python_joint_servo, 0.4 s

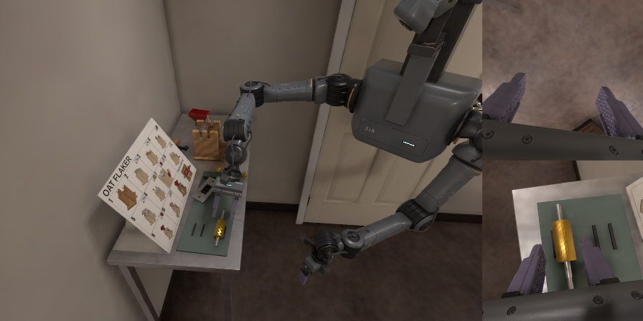R joints 78 59 -80 95 -53 -13 -100, 638 -302 926, 56 22 -80, 57 -80 17, 48. L joints 14 -9 -25 76 -23 -90 122, 460 -9 655, 2 -4 -100, -95 30 -3, 94. Torso joints 353. Base. Camera 1025 130 1623, -58 -52 -63, -67 74 0
right.servo_j([1.359, 1.024, -1.398, 1.650, -0.928, -0.230, -1.737])
right.gripper.move(0.048)
left.servo_j([0.250, -0.150, -0.428, 1.322, -0.410, -1.575, 2.125])
left.gripper.move(0.094)
torso.move(0.353)
base.move(0.000, 0.000, 0.000)

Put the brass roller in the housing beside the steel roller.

right.servo_j([1.347, 1.012, -1.402, 1.633, -0.911, -0.233, -1.748])
